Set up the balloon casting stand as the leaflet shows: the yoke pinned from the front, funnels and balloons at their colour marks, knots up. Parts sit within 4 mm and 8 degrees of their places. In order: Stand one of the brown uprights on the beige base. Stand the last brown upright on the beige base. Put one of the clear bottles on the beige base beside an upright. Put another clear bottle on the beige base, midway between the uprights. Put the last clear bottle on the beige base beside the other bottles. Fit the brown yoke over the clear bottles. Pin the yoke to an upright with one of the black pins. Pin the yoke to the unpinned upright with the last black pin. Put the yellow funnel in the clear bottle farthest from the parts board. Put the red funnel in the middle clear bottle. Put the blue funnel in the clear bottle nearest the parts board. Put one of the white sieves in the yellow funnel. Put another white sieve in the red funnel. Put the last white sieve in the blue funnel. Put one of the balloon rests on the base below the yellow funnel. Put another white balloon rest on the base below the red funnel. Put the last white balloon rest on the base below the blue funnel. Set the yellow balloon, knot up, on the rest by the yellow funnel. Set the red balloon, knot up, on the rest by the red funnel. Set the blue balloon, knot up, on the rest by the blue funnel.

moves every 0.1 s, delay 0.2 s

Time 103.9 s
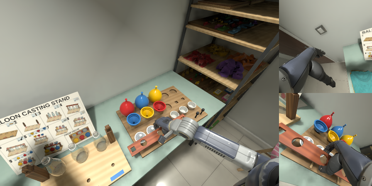C544 R525658334501600502448498586050t515513625i523578625m506578625r490541558l479540552e606607269 L326575240500600500587500451096t515512623i521394624m504394625r487393622l472396602e385556280

R458475481505499500500r500501499l500501499
R457477483505499500500
R456478485504500501500
R455478487504500502500t502536490r499502499
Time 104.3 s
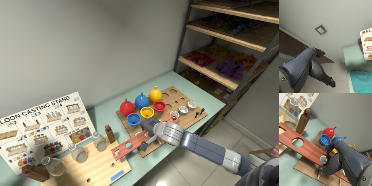C544 R506647326501600509448493585050t515513625i523578625m506578625r490542556l478542551e593616276 L326575240500600500587500451096t515512623i521394624m504394625r487393622l472396602e385556280

R454478489503499502500e454509528
R455478490e453501533
R456476491500499502500e453494535
R456474490499499502500e450489534
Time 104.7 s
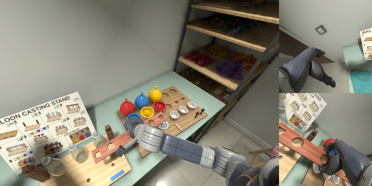C544 R486638322499599513448489585050t515513624i523578625m506578625r490543556l478542551e573621288 L326575240500600500587500451096t515512623i521394624m504394625r487393622l472396602e385556280

R455474489498500501500e448484532
R454476489497500500500e447479528
R454479489496499500500e448477522
R453482488495499500500e449478515
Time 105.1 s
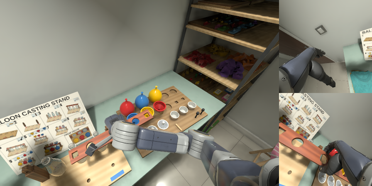C544 R466627318498600510448491585050t515513624i523578625m506578625r490543556l478542551e550614302 L326575240500600500587500451096t515512623i521394624m504394625r487393622l472396602e386556280

R451488489496499500500e450479508
R450495489496500500500e453480501
R451502490497500500500e457483496
R453508491498499500500e461486492
